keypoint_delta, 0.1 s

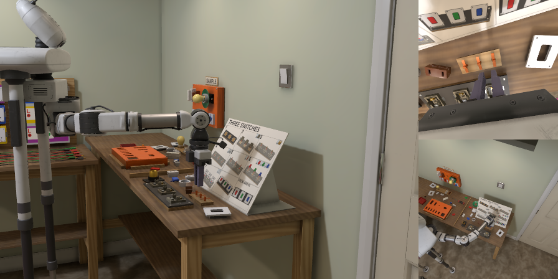R -32 421 1553, -1 100 0, 40 0 -92, 14. Base. Camera 1348, 0 17 99, 100 -1 0

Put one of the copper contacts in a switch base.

R519503492502499498502499498 B500500500
